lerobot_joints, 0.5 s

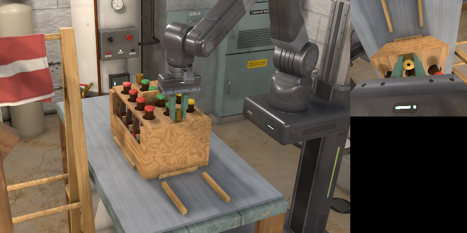R joints -20 37 84 0 58 -65, 556 107 204, 0 0 -100, 100 -9 0, 23. Torso joints 528. Base. Camera 1050 1099 741, -39 -81 -44, -90 43 3
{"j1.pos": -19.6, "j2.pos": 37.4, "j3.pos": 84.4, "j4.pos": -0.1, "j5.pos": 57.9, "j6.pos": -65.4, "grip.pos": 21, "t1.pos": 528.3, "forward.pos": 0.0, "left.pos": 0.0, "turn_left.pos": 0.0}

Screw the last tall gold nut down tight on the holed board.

{"j1.pos": -19.7, "j2.pos": 37.5, "j3.pos": 84.4, "j4.pos": -0.2, "j5.pos": 58.1, "j6.pos": -0.5, "grip.pos": 0, "t1.pos": 528.3, "forward.pos": 0.0, "left.pos": 0.0, "turn_left.pos": 0.0}
